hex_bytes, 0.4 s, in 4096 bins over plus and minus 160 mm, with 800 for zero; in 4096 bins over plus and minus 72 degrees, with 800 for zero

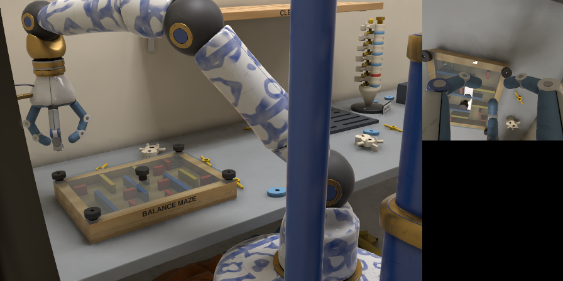R -322 297 888, 0 100 -1, -26 1 96, 42, tips 0 -29 133, 25 15 132, -25 15 133. Base. Camera 433, -1 32 95, 100 3 0

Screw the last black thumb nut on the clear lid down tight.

done
